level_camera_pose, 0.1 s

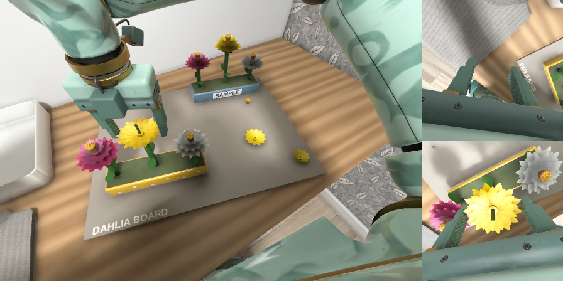R -138 257 212, 0 100 0, 100 0 4, 83. L -399 195 -18, 0 100 0, 47 0 88, 52. Base. Head -24 54. Camera 1226, 0 81 59, 100 0 0
R466564303500600500600500504083 L400549245500600500547500588052 B500500500 E500500

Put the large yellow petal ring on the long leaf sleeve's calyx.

R465564303500600500600500504098 E501500
